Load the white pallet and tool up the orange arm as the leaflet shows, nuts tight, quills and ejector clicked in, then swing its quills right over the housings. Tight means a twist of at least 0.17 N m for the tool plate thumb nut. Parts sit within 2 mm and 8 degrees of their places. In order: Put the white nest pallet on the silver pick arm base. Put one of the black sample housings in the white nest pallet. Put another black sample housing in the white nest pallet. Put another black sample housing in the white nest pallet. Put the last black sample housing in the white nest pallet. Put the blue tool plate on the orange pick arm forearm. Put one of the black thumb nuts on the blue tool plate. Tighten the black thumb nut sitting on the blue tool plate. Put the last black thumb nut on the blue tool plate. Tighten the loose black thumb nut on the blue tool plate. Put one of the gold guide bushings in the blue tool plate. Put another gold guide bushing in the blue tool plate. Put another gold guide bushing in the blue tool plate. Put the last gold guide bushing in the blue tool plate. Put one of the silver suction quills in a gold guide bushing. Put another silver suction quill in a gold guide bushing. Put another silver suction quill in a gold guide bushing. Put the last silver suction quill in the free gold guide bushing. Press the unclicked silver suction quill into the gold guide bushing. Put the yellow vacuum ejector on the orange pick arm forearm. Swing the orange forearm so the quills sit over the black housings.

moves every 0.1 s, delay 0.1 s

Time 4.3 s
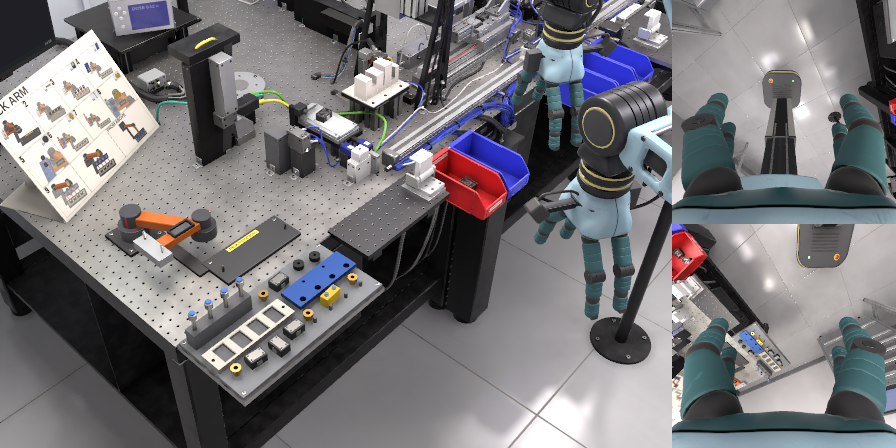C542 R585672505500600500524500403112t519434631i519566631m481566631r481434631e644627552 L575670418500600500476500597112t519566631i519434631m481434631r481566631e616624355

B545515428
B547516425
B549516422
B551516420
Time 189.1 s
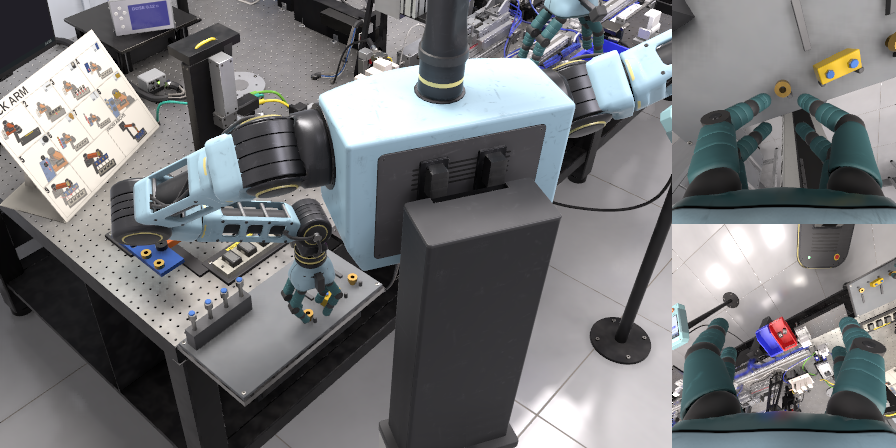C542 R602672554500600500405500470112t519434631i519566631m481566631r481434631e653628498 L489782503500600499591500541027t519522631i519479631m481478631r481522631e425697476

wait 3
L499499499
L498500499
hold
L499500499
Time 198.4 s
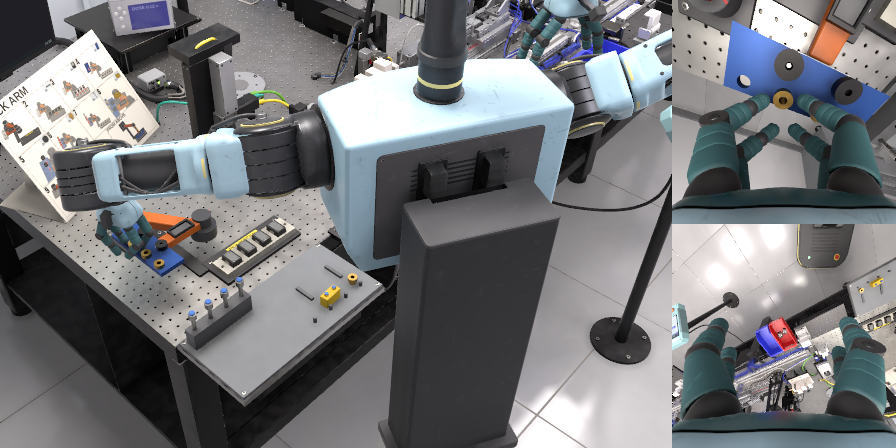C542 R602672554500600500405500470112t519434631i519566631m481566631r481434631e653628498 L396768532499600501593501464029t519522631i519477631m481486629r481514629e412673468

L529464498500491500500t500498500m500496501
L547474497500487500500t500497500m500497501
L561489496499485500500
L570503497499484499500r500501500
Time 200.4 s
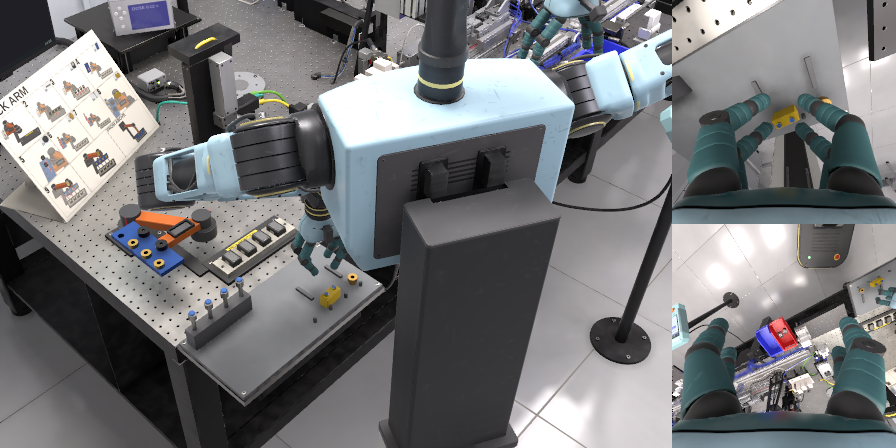C542 R602672554500600500405500470112t519434631i519566631m481566631r481434631e653628498 L496777529499600499591501541027t519522631i519478631m481479631r481521631e434697494

L540513497501491499500
L523507498
hold
hold
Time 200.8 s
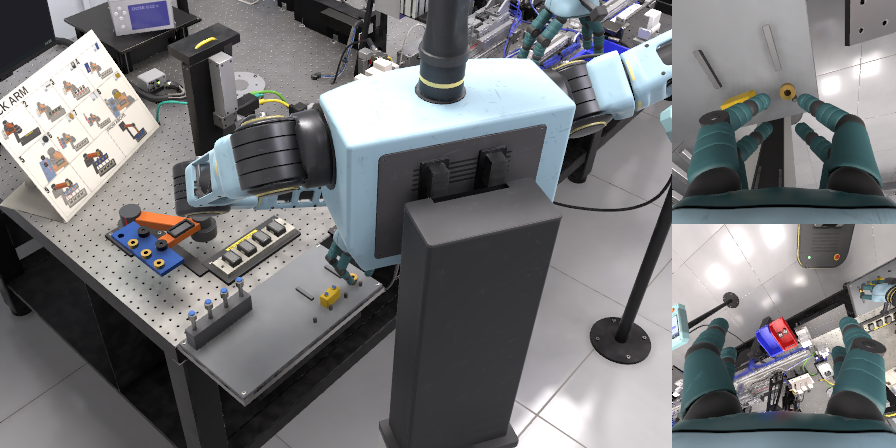C542 R602672554500600500405500470112t519434631i519566631m481566631r481434631e653628498 L512782529500600500586500551027t519522631i519478631m481479631r481521631e445704498

hold
L499500499
hold
hold
hold
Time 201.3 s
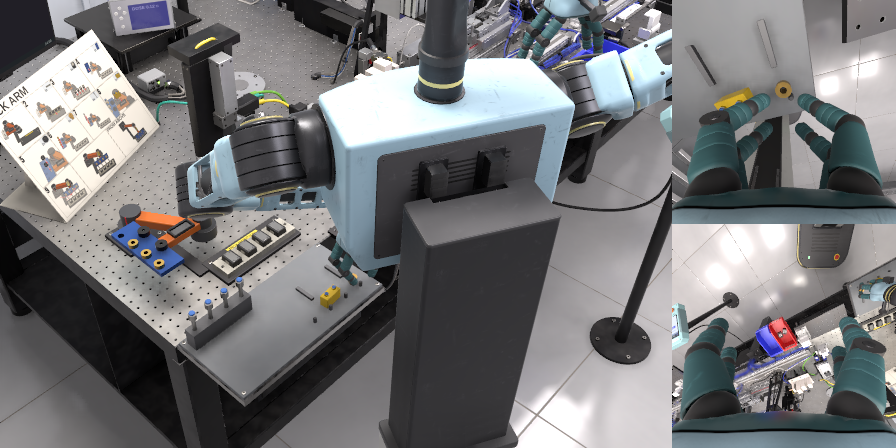C542 R602672554500600500405500470112t519434631i519566631m481566631r481434631e653628498 L513782528500600500586500552027t519522631i519478631m481479631r481521631e446704498

L498500498
hold
hold
hold
hold
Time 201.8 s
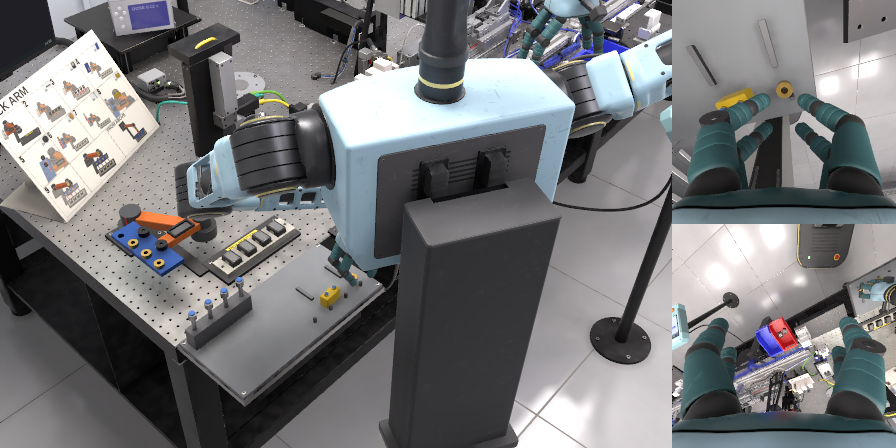C542 R602672554500600500405500470112t519434631i519566631m481566631r481434631e653628498 L512783528500600500586500552027t519522631i519478631m481479631r481521631e446704498

L499504499
L499509499
L500516499
L500520499
L500520499
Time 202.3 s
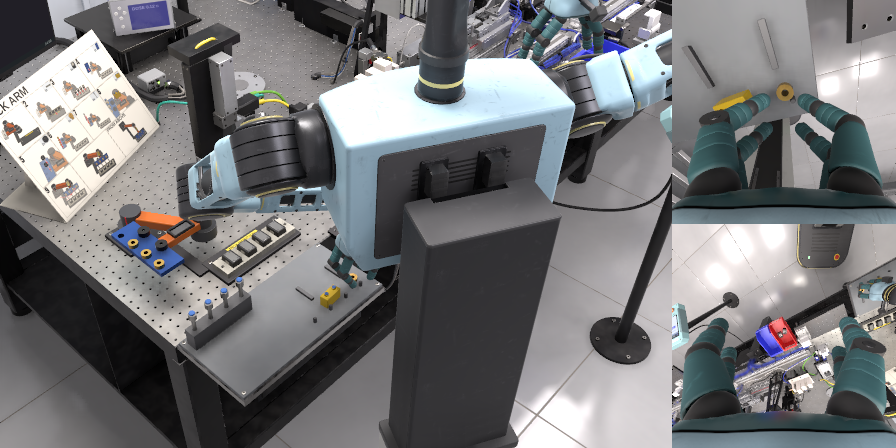C542 R602672554500600500405500470112t519434631i519566631m481566631r481434631e653628498 L512784528500600500586500552027t519522631i519478631m481479631r481521631e447705498

L500515499
L500509499
hold
hold
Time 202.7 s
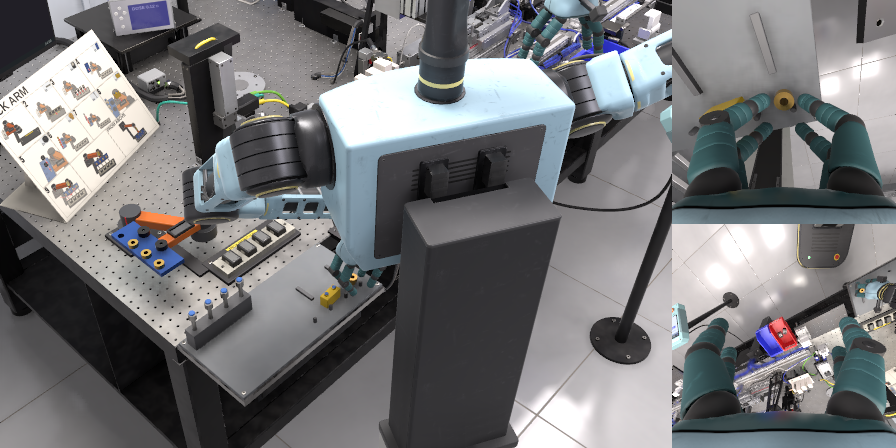C542 R602672554500600500405500470112t519434631i519566631m481566631r481434631e653628498 L512790529500600500586500552027t519522631i519478631m481479631r481521631e449707497

Lt500494500i500505500m500506500r500495500
Lt500497500i500502500m500502500r500499500
Lt500494498i500508498m500508498r500492498
Lt500495500i500504500m500505500r500496500
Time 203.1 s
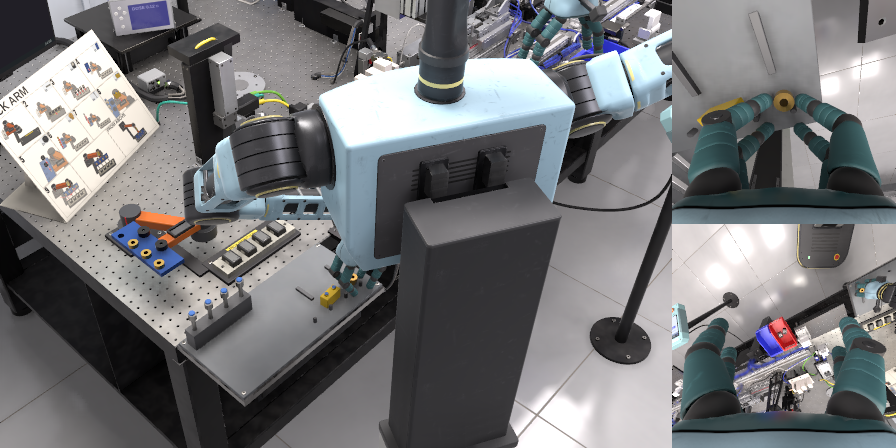C542 R602672554500600500405500470112t519434631i519566631m481566631r481434631e653628498 L512791528500600500586500552021t519518631i519481631m481482631r481519631e449707497

hold
Lt500502501i500498501m500503501r500498501
Lm500503501r500497501
Lm500503500r500496500
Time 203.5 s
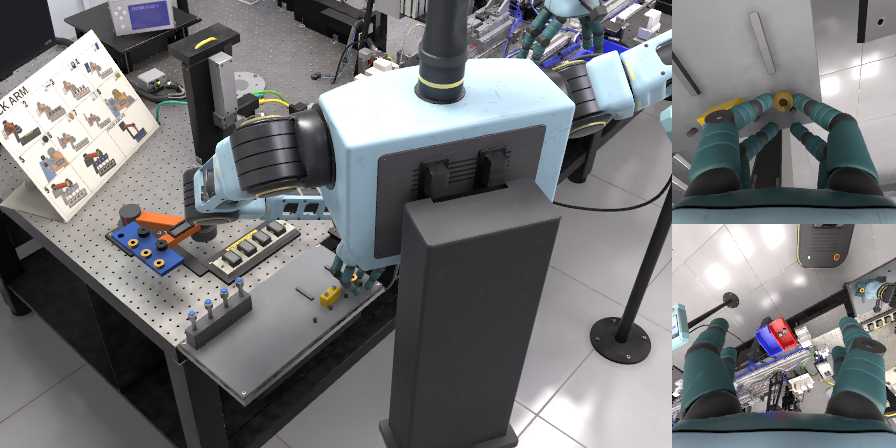C542 R602672554500600500405500470112t519434631i519566631m481566631r481434631e653628498 L512791528500600500586500552017t519516632i519482631m481487631r481515631e449707497

L499500499t500495499i500505499m500504499r500497499
Lt500490497i500513496m500510495r500491496
Lt500494500i500505500m500501500r500499500
Lt500497499i500506498m500503499r500497499
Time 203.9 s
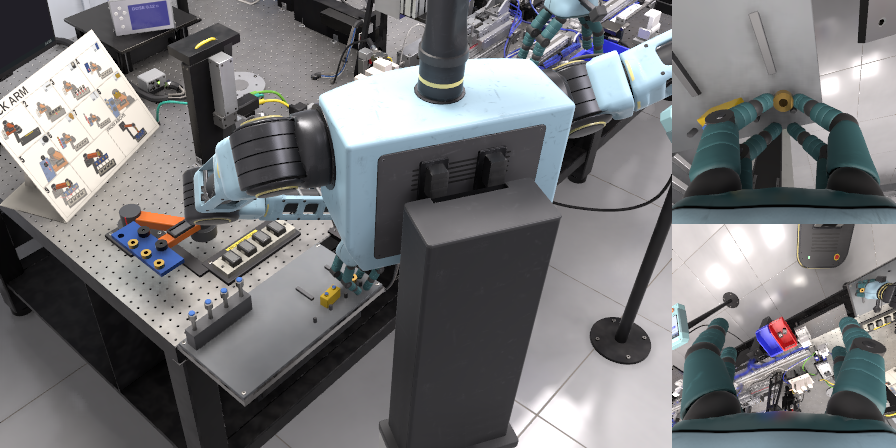C542 R602672554500600500405500470112t519434631i519566631m481566631r481434631e653628498 L512791529500600500586500552016t519515631i519483631m481492630r481510630e449707497

Lt500493497i500513495m500508497r500492497
Lt500488494i500521491m500516492r500484493
Li500520491r500486493
Lt500488495i500520491m500514493r500486493
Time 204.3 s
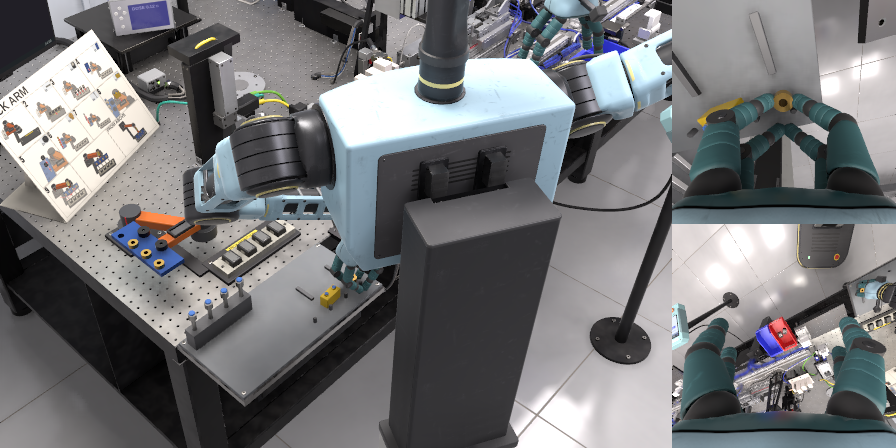C542 R602672554500600500405500470112t519434631i519566631m481566631r481434631e653628498 L512791529500600500586500552014t519514631i519484631m481495629r481507629e449707497

hold
hold
L499491499
L497481499
L484470500500502501500
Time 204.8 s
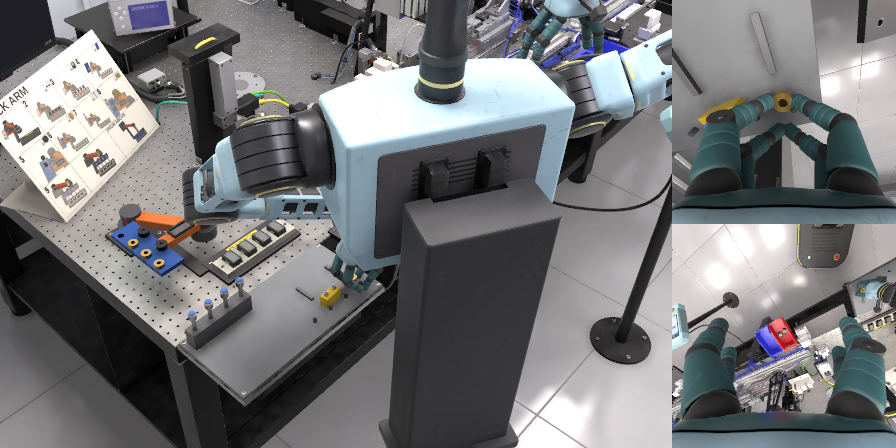C542 R602672554500600500405500470112t519434631i519566631m481566631r481434631e653628498 L512790529500600500586500552014t519514630i519484631m481495629r481506629e449707497

L467464502500506501500
L450467503500510501500
L437473505500512500500
L429479505499513500500
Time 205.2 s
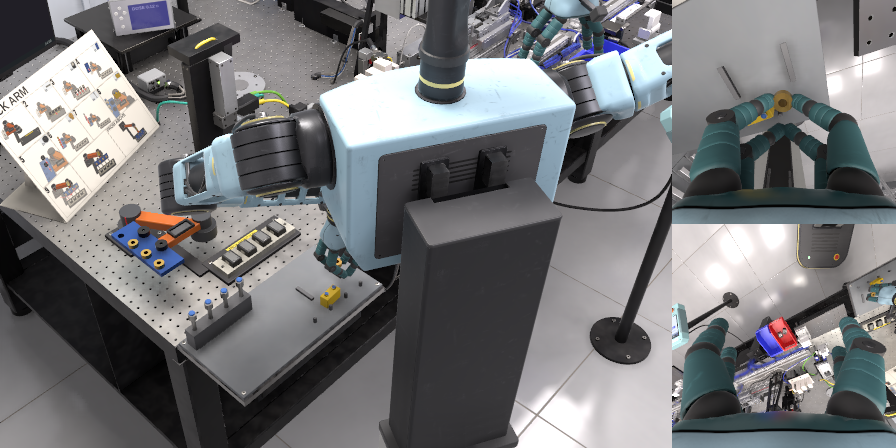C542 R602672554500600500405500470112t519434631i519566631m481566631r481434631e653628498 L502779529500600501589500546014t519514630i519484631m481495629r481506629e440701496

L426482505499514500500
L426483505499514501500
L426483505500514501500
L427482505500514501500
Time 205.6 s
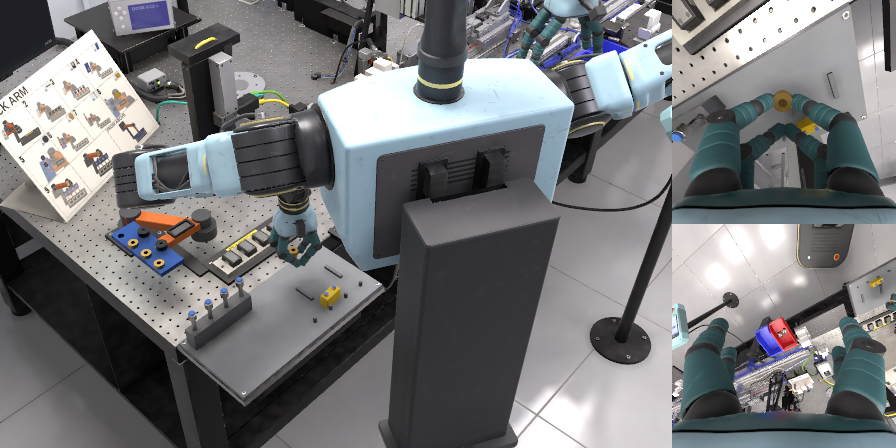C542 R602672554500600500405500470112t519434631i519566631m481566631r481434631e653628498 L478774532500600500595500531014t519514630i519484631m481495629r481506629e425690488

L426482505500514501500
L426482506500514501500
L426483506500514501500
L426483506500514500500
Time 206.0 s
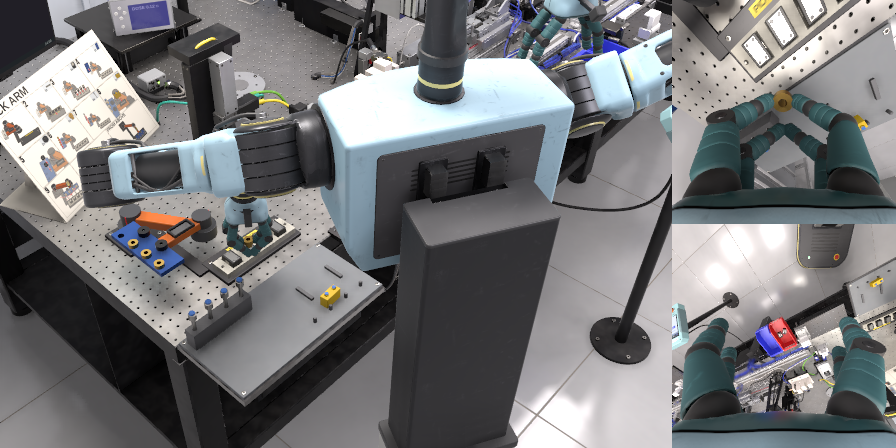C542 R602672554500600500405500470112t519434631i519566631m481566631r481434631e653628498 L457769533499600500598501518014t519514630i519484631m481495629r481506629e416681478

L427483505499514500500
L427482505500514501500
L427482505500514501500
L427482505500515501500
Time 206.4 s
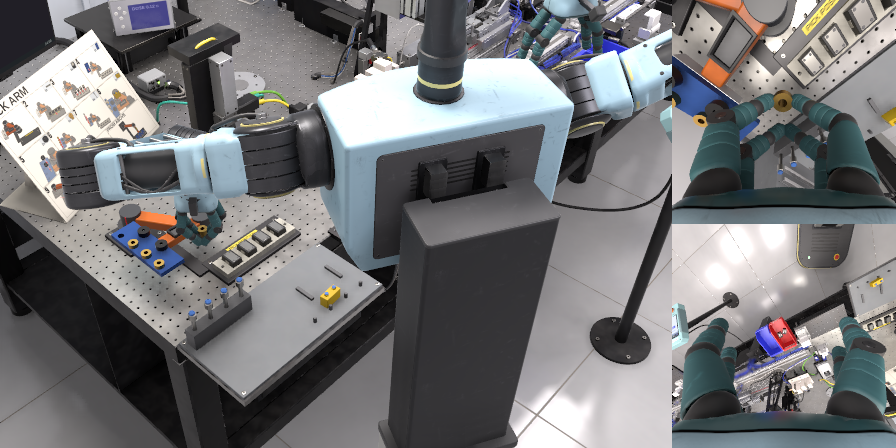C542 R602672554500600500405500470112t519434631i519566631m481566631r481434631e653628498 L431763536499600500600501500014t519514630i519484631m481495629r481506629e413674470

L426482506500515501500
L427483505500514501500e499492501
L428485506500515501500e500494508
Re499497499 L433499505500516501500
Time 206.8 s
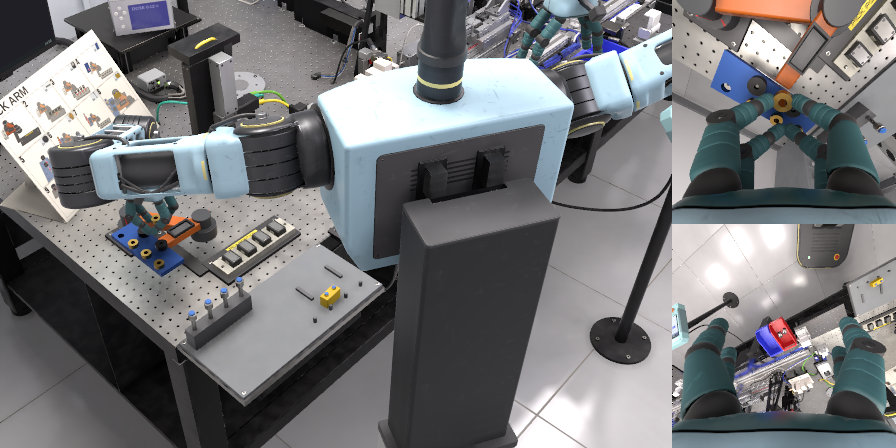C542 R602672554500600500405500470112t519434631i519566631m481566631r481434631e653628498 L406757538499600500599501484014t519514630i519484631m481495629r481506629e412671468

L441514504500517501500
L459524502500515501500
L477526500500511502500
L492519499
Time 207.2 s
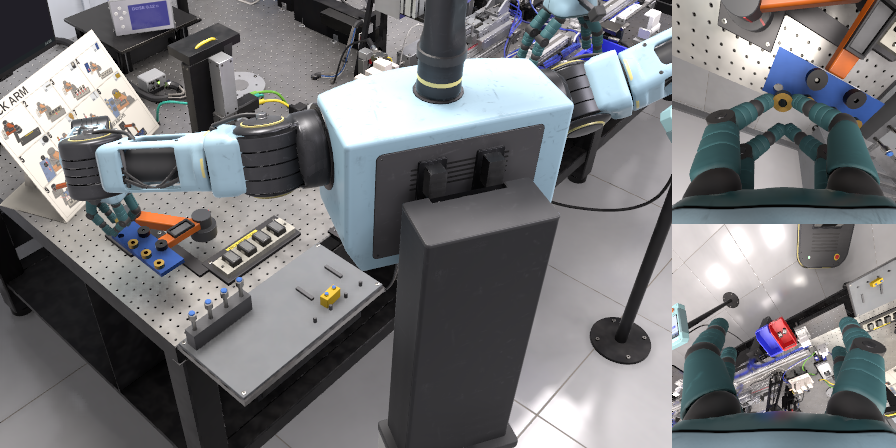C542 R601672554500600500405500470112t519434631i519566631m481566631r481434631e653627498 L388761540500600500595500467014t519514630i519484631m481495629r481506629e413673474

hold
L501504499
Lt500489496i500521491
hold
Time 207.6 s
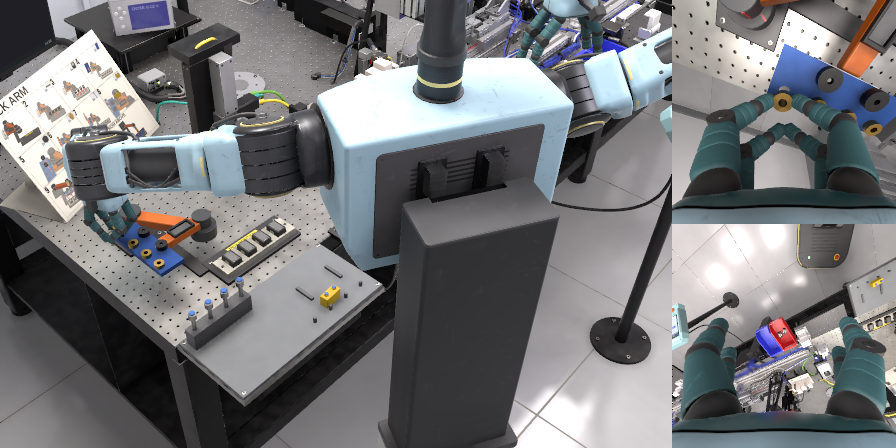C542 R602672554500600500405500470112t519434631i519566631m481566631r481434631e653627498 L387765540498600500593502464014t519514630i519484631m481495629r481506629e414675477

hold
L501502499501500501500
L502504499
L502505499
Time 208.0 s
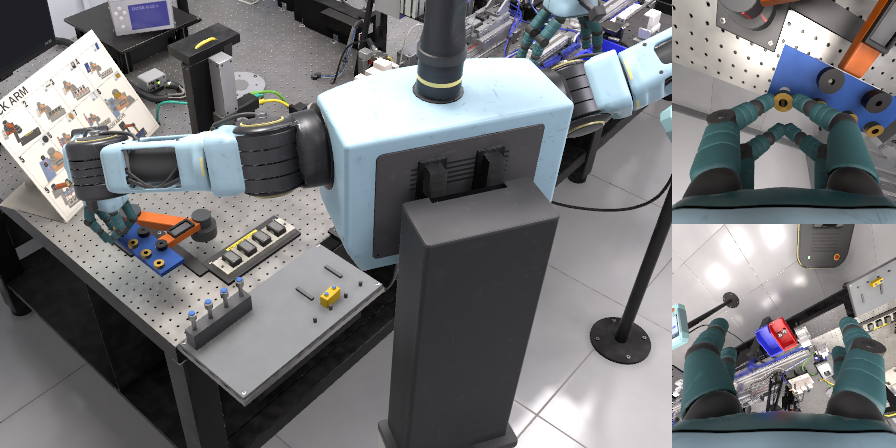C542 R601672554500600500405500470112t519434631i519566631m481566631r481434631e653627498 L387765540497600500593502464014t519514631i519484631m481495629r481506629e414675477

L501504499
L501504499
L501504500
L501505500
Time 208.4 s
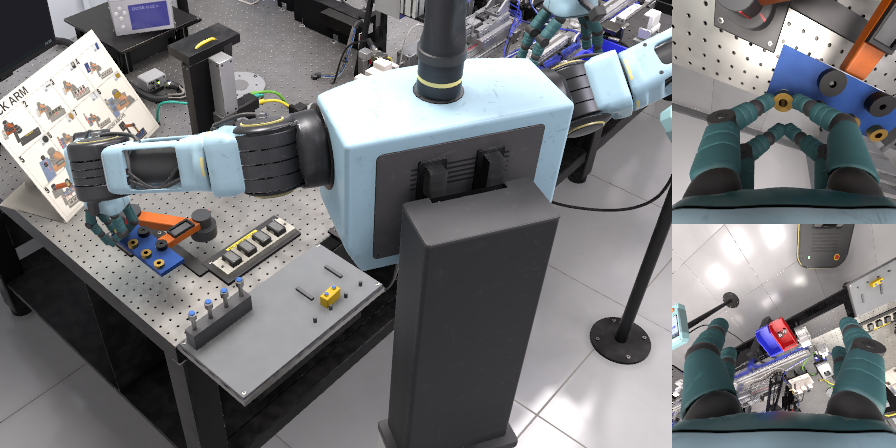C542 R602672554500600500405500470112t519434631i519566631m481566631r481434631e653627498 L388767540497600501593503464014t519514631i519484631m481495629r481506629e415676477

L501504499
L501503499
hold
hold
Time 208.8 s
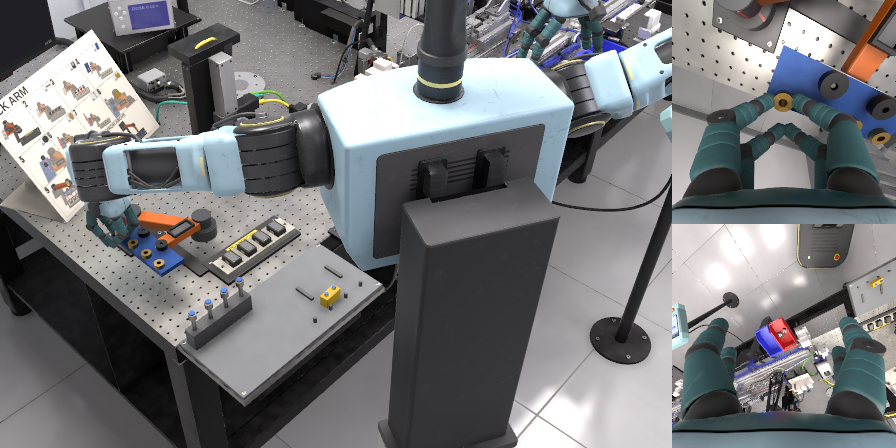C542 R602672554500600500405500470112t519434631i519566631m481566631r481434631e653627498 L388768540497600501593503464014t519514631i519484631m481495629r481506629e415676477

hold
Lt500492497i500516494m500511495r500489495
Lt500497499i500506498m500504498r500496498
Lt500501500i500499500m500499500r500501500
Lt500503500i500497500m500497500r500503500
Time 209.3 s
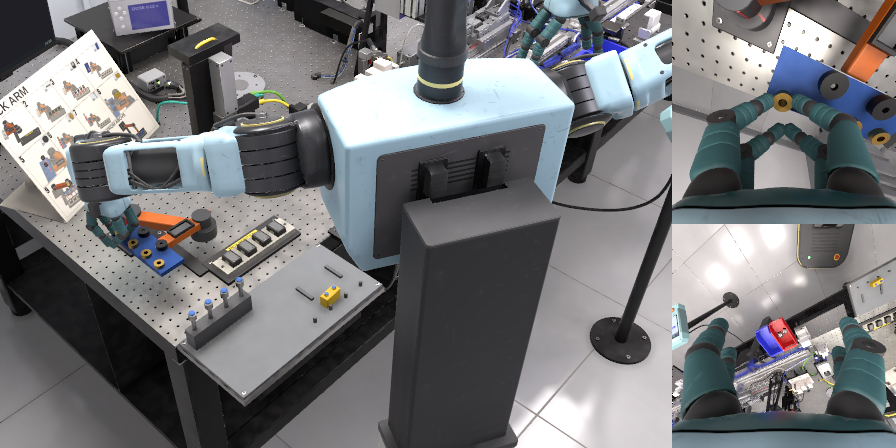C542 R602672554500600500405500470112t519434631i519566631m481566631r481434631e653627498 L388768540497600501593503464014t519514630i519483631m481495629r481507629e415677477

Lt500506500i500496500m500495500r500505500
Lt500508501i500494500m500488501r500510501
Lt500509501i500494500m500488501r500510501
Lt500508501i500494500m500491501r500508501
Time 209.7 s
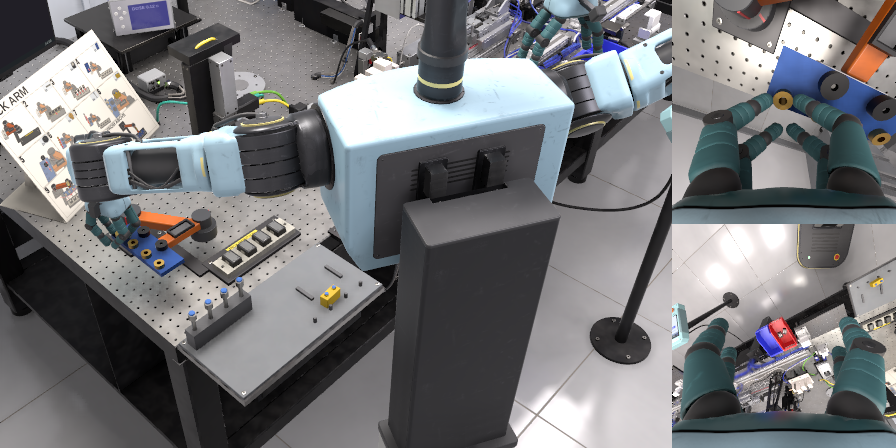C542 R602672554500600500405500470112t519434631i519566631m481566631r481434631e653627498 L388768540497600501593503464021t519517630i519480631m481489630r481512630e415677477

Lt500508501i500501500m500495501
Li500503500r500502501
Lt500505502i500504500
hold
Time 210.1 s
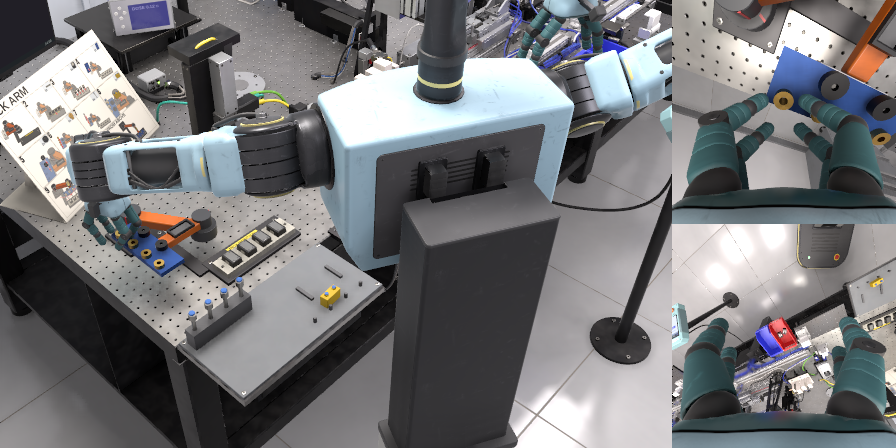C542 R602672554500600500405500470112t519434631i519566631m481566631r481434631e653627498 L388768540497600501593503464030t519523630i519477631m481480631r481520631e415677478

L501500499
L501494498
L502485496500501500500t500503501
L510474487500503500500t500499500
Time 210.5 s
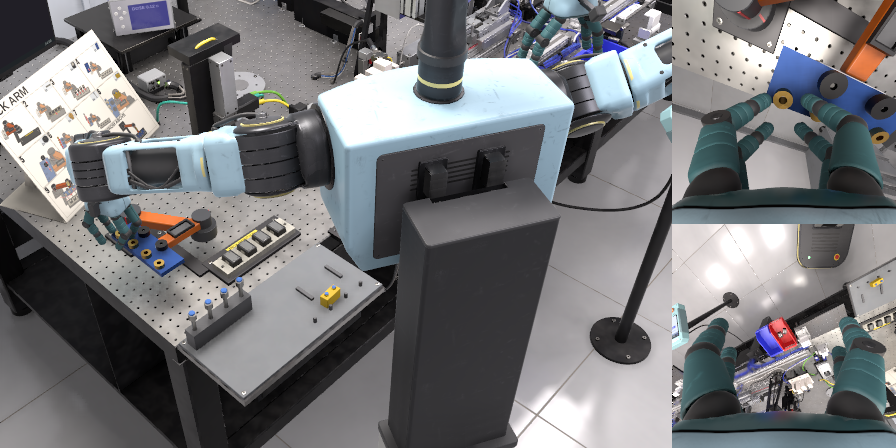C542 R602672554500600500405500470112t519434631i519566631m481566631r481434631e653627498 L388767540497600501593503464030t518526632i519479631m481480631r481520631e415676477

L520468474500505500500t500495499
L532470461500508500500
L540476451500509499500
L545481446499510498500t500498500
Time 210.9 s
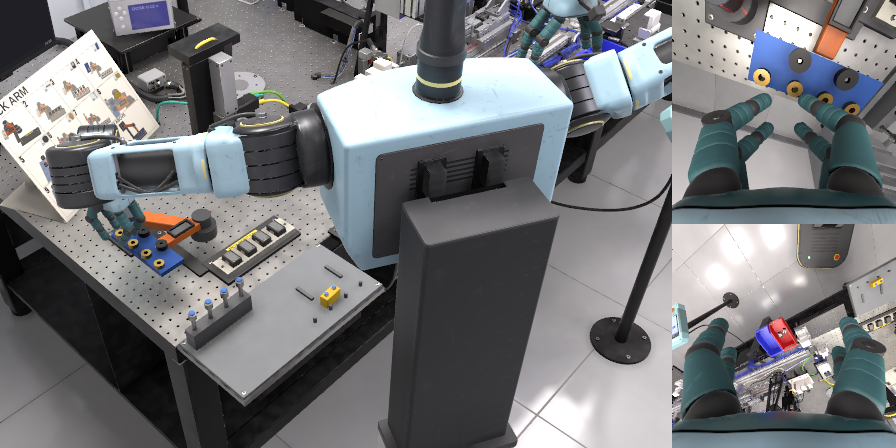C542 R601672554500600500405500470112t519434631i519566631m481566631r481434631e653627498 L392759534497600501591504460027t518522631i519479631m481480631r481520631e411670466

L546486444499511498500t500499500i500501500m500501500r500499500
L547492444498511498500t500496499i500507498m500507498r500493498
L547499444498512498500t500499500i500501500m500501500r500499500
L547508445499512498500t500499500
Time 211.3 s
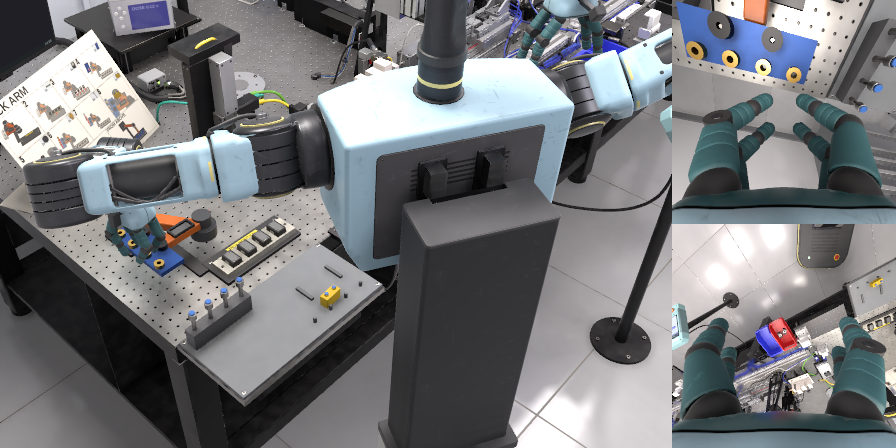C542 R602672554500600500405500470112t519434631i519566631m481566631r481434631e653627498 L408754515497600501585503448021t519519631i519482630m481483630r481517631e411663448

L546517445499512498500
L543526448499511498500
L539531453499511498500
L531529463499509498500
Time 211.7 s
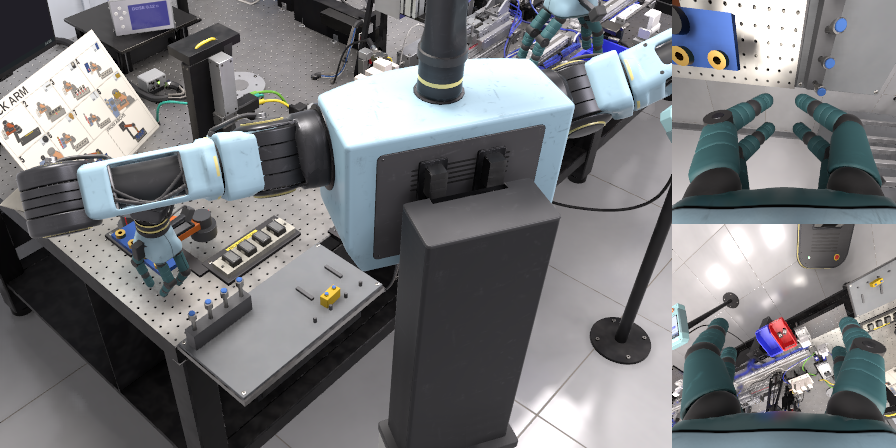C542 R602672554500600500405500470112t519434631i519566631m481566631r481434631e653627498 L422760497498600501578502437022t518519631i519481631m481482631r481519631e413658438

L522523474499506498500
L513514485
L506507492500502499500
hold
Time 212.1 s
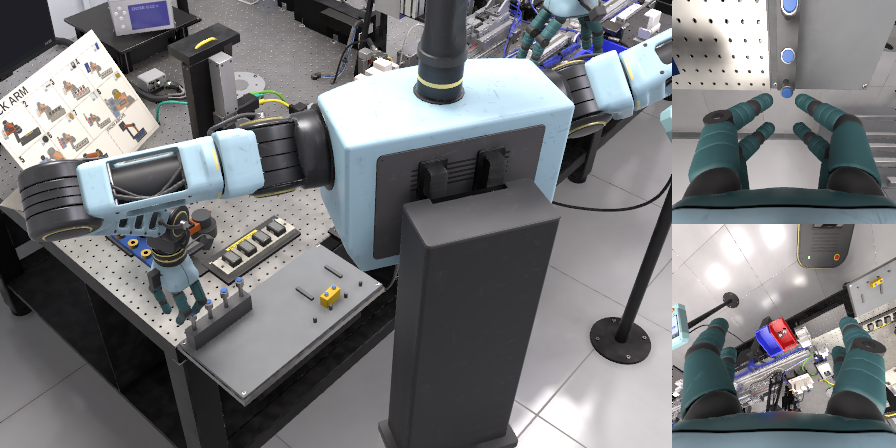C542 R602672554500600500405500470112t519434631i519566631m481566631r481434631e653627498 L429767490500600500573500432022t518519631i519481631m481481631r481519631e413659437

hold
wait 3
L501500500
hold
hold
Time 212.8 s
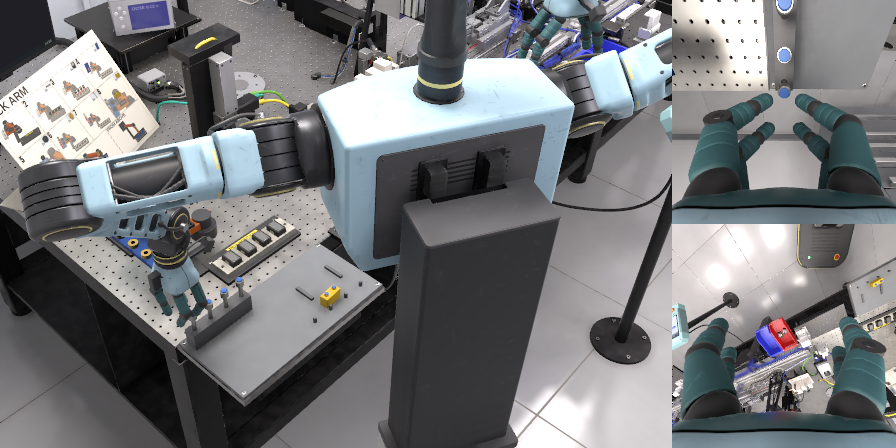C542 R602672554500600500405500470112t519434631i519566631m481566631r481434631e653627498 L429768489500600500573500431022t518519631i519481631m481481631r481519631e413659437

hold
L501507499
L501515499
L501520499
L501520499
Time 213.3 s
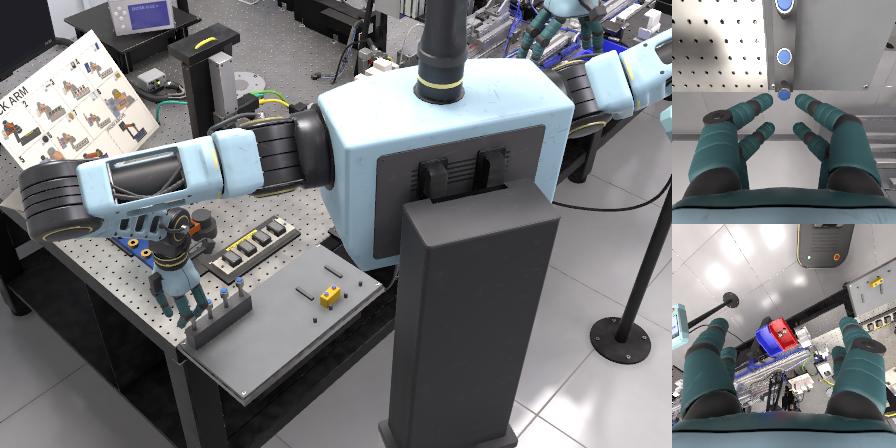C542 R602672554500600500405500470112t519434631i519566631m481566631r481434631e653627498 L430770489500600500573500431022t518519631i519481631m481481631r481519631e413660438

L501514500
hold
hold
Lt500496500i500505500m500505500r500495500
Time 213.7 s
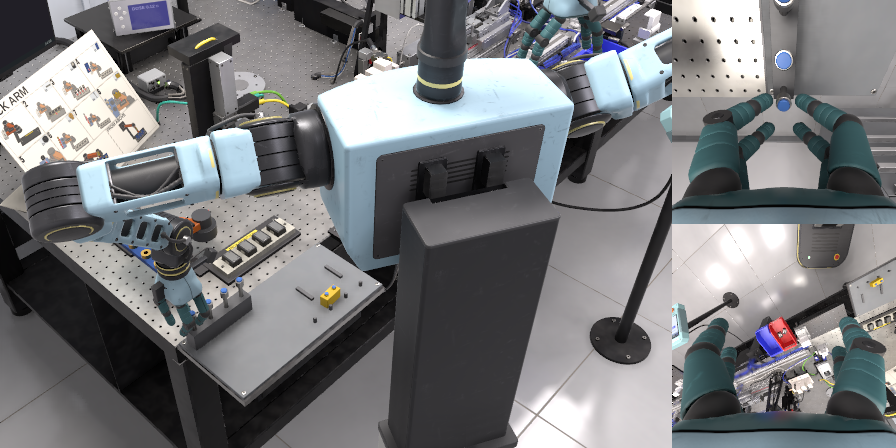C542 R602672554500600500405500470112t519434631i519566631m481566631r481434631e653627498 L430775489500600500573500431022t518519631i519481631m481481631r481519631e412663441

hold
Lt500495500i500505500m500505500r500495500
Lt500495500i500505500m500505500r500495500
Lt500499500i500501500m500503500r500497500
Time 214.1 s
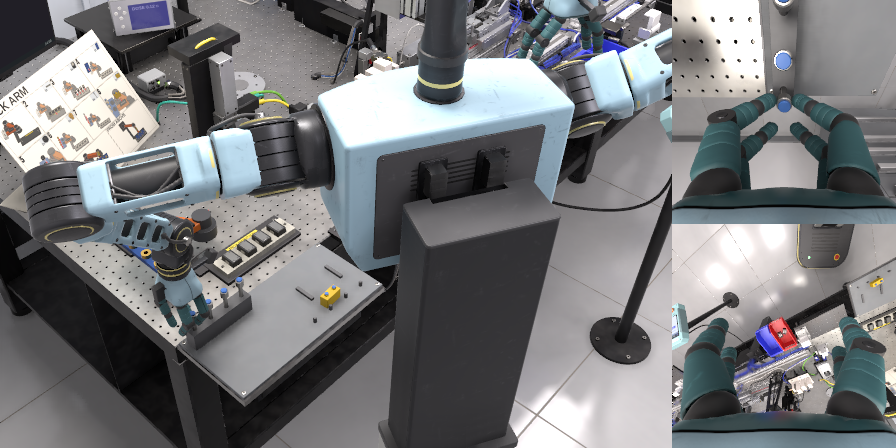C542 R602672554500600500405500470112t519434631i519566631m481566631r481434631e653627498 L430775489500600500573500431014t518515631i519485631m481486631r481514631e412663442

Lt500495497i500510495m500509496r500491496
Lt500489494i500520490m500517491r500483491
Lt500484492i500526486m500522487r500478487
Li500524488m500517490r500483490
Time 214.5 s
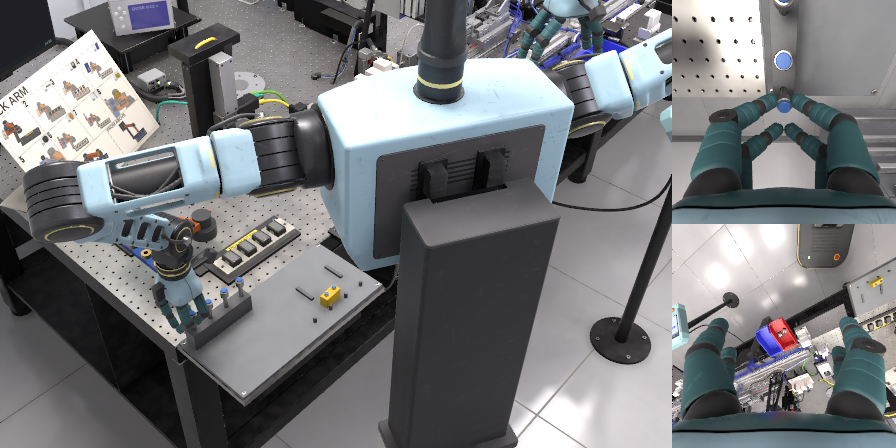C542 R602672554500600500405500470112t519434631i519566631m481566631r481434631e653627498 L430775489500600500573500431011t519514630i519487630m481494628r481506628e412663442

hold
Lt500485494m500516491
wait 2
Lt500492497i500513495m500508496r500492496
Lt500500499i500501500m500499500r500499500
Lt500502500i500498500m500498500r500502500
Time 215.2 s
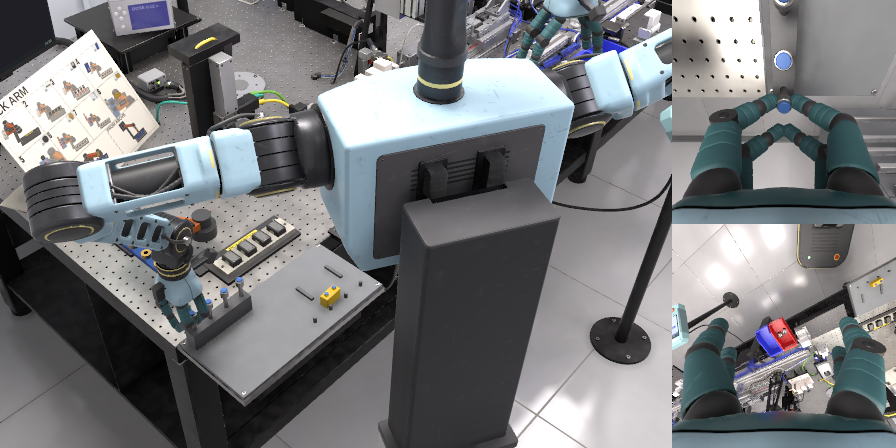C542 R602672554500600500405500470112t519434631i519566631m481566631r481434631e653627498 L430775489500600500573500431010t519513630i519487630m481495628r481506628e412663442

Lt500504500i500496500m500497500r500504500
Lm500498500
hold
Lm500493502r500506502
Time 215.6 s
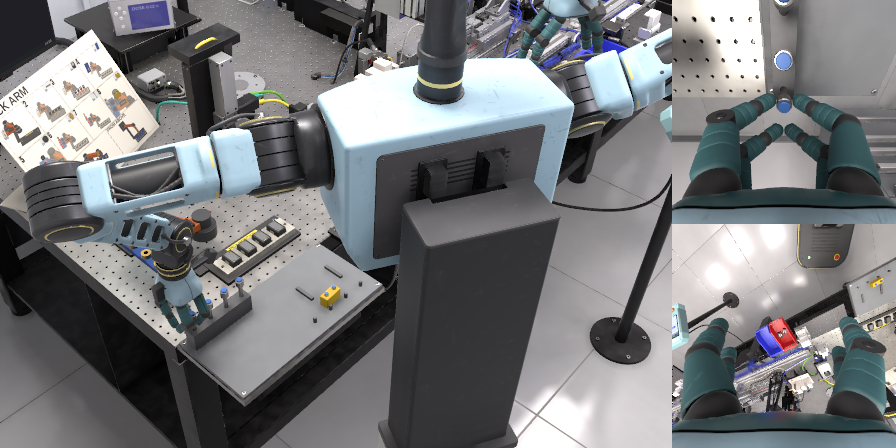C542 R602672554500600500405500470112t519434631i519566631m481566631r481434631e653627498 L430775489500600500573500431017t519517630i519483631m481491628r481509628e412663442

Lt500501501i500499500m500492502r500508502
L500500499i500499500m500492502
L499500498500499500500i500499500r500505501
Lt500501500i500499500m500497501r500503501
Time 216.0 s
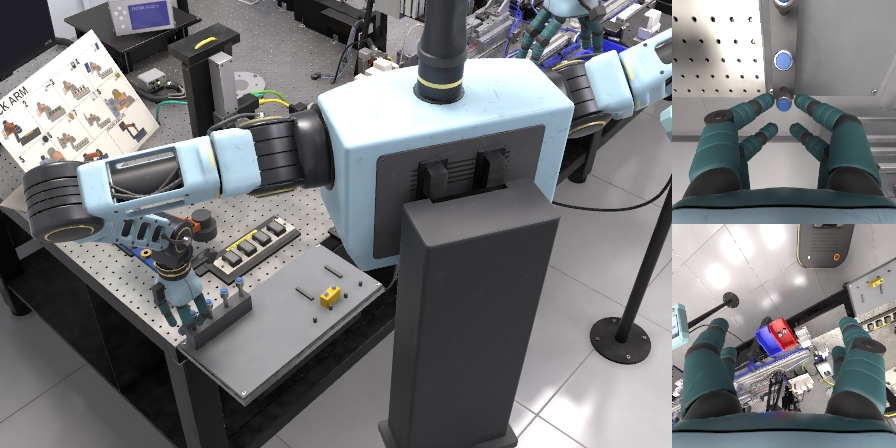C542 R602672554500600500405500470112t519434631i519566631m481566631r481434631e653627498 L430775489500600500573500431020t518518631i519482631m481485630r481515630e412663442

L499499498m500498501
hold
Lt500496500i500504500m500504500r500497500
hold
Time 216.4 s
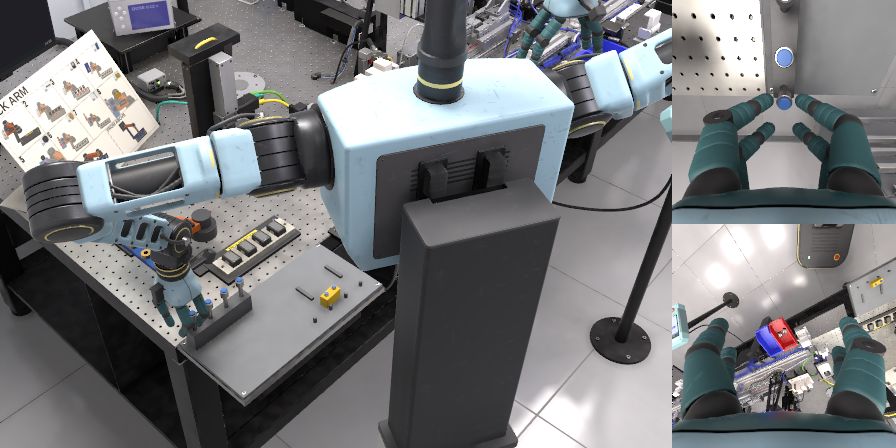C542 R602672554500600500405500470112t519434631i519566631m481566631r481434631e653627498 L429775489500600500573500432022t518519631i519481631m481482631r481518631e412663441

Lt500496500i500504500m500505500r500496500
Lt500496500i500504500m500504500r500496500
Lt500495500i500505500m500504500
Lt500501500i500499500m500504500r500496500
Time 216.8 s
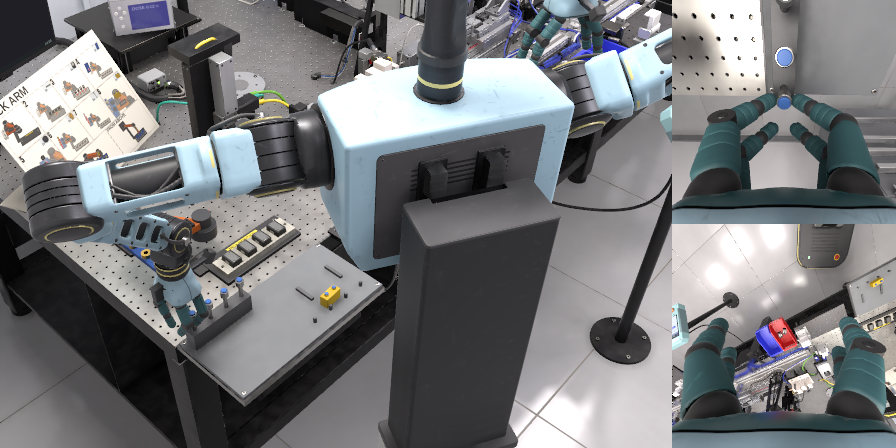C542 R602672554500600500405500470112t519434631i519566631m481566631r481434631e653627498 L429775489500600500573500432014t518515631i519485631m481486631r481514631e412662441

Lt500499500i500502499m500501500r500501500
Lt500493497i500512495m500509496r500492497
Lt500486494i500521491m500517491r500483492
L500500499t500482492i500526487m500522488r500478488
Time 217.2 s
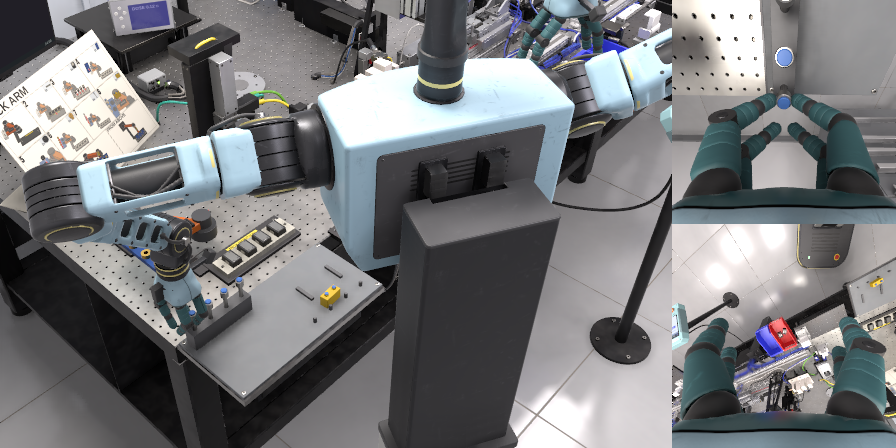C542 R602672554500600500405500470112t519434631i519566631m481566631r481434631e653627498 L429775489500600500573500432012t518514631i519486631m481491630r481511630e412662441

Lt500483492m500517490r500482490
hold
hold
L501492499
L501483499
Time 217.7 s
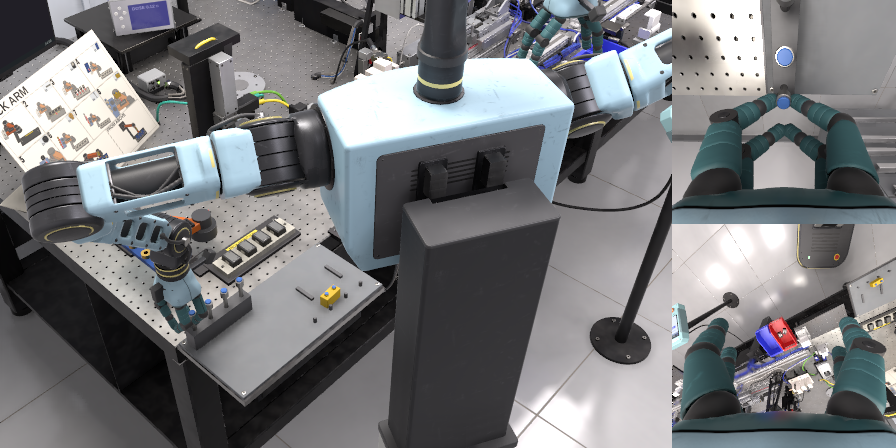C542 R602672554500600500405500470112t519434631i519566631m481566631r481434631e653627498 L429775489500600500573500432009t518512630i519487631m481496628r481506628e412662441

L501471499
L500461500e507482476
L498451504e510482473
L494445510
